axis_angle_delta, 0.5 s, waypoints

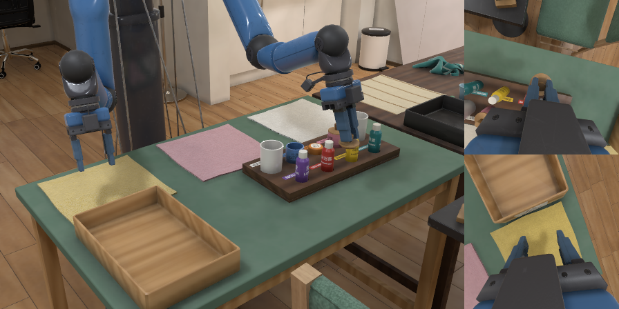R 417 -378 877, 33 -6 -94, -18 -98 0, 60. L 723 133 920, 34 2 -94, 8 -100 1, 15. Base. Camera 1490 -761 1458, -72 52 -46, 59 81 -1

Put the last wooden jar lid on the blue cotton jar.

right position: 0.0 0.0 0.0
left position: -15.3 -1.4 -1.6; rotation: 0.02 0.00 -1.00 9.5; gripper: 0.9
base: 0.0 0.0 0.0
